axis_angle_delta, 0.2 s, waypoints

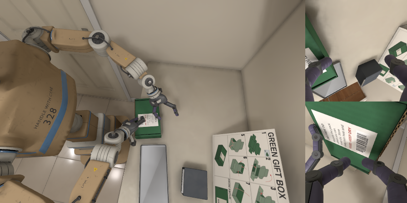R 448 -40 953, 35 61 -71, -90 1 -44, 17, tips 0 -17 146, 0 17 147. L 602 -35 952, 41 -50 -76, 88 -1 47, 86, tips 0 55 146, 0 -48 147. Base. Camera 537 -268 1670, -1 41 -91, 100 -6 -4

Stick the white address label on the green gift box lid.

right position: 0.0 0.0 0.0; rotation: 0.01 -0.99 -0.16 0.8; gripper: 1.8; thumb: 0.0 0.1 0.0; index: 0.0 0.1 0.0
left position: -0.1 0.0 -0.3; rotation: -0.17 0.89 -0.41 0.5; gripper: 10.4; thumb: 0.0 0.0 0.0; index: 0.0 -1.8 -0.2
base: 0.0 0.0 0.0
